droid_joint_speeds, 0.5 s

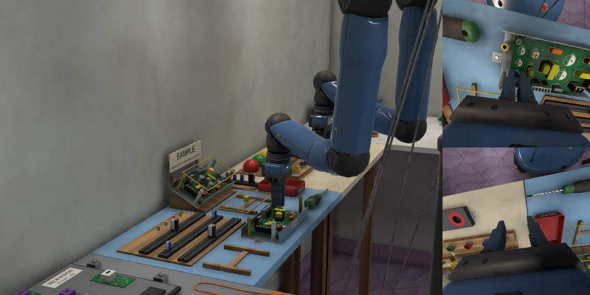R joints 17 -6 120 0 -114 -23, 369 -305 119, 0 0 -100, -9 100 0, 45. L joints -34 0 99 0 -99 39, 374 16 39, 0 0 -100, -9 100 0, 11. Torso joints 750. Base. Camera -392 1637 650, 49 -84 -24, -86 -50 -1

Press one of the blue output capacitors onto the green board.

[0.00, -0.01, 0.01, 0.00, 0.00, 0.00, 0.52, 0.00, -0.01, 0.03, 0.00, -0.02, 0.00, 0.72, 0.001, 0.000, 0.000, 0.000]
